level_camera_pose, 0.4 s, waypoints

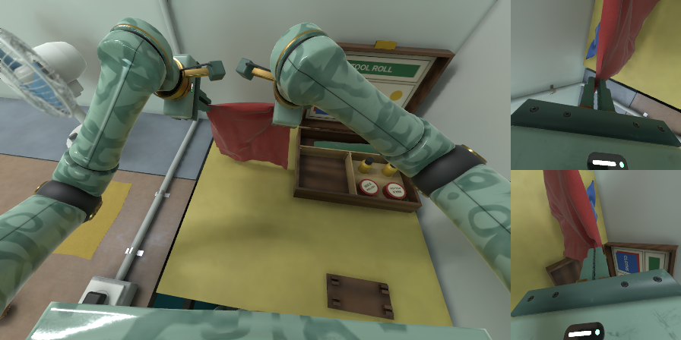R 61 295 385, -2 78 62, 14 -62 78, 2. L -121 302 410, 20 79 58, -10 60 -79, 8. Base. Head 3 54. Camera 1328, 0 81 58, 100 0 0
R515574346498578562514438578002 L470575352520579558490560421008 B500500500 E500500

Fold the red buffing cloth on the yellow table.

R516570348498574567513434574000 L470571355521575563491565425006 E501500
